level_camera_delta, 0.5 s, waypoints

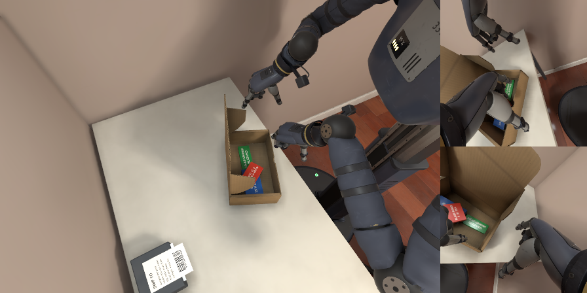R 134 609 534, 11 99 1, -99 11 -5, 72, tips 15 -12 123, 15 105 124, 6 43 74, -10 40 66, -22 39 59. L 211 649 392, 4 100 -4, 69 -6 -72, 72, tips 15 13 123, 16 -105 124, 6 -44 74, -10 -40 66, -22 -39 60. Base. Camera 776, 0 85 52, 100 0 0

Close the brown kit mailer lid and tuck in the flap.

R464460505498489504500t500501500i500499500m500500500r500500499l500500499 L492494447500486490485t500490502i500510502m500500500r500499499l501500500 B500500500
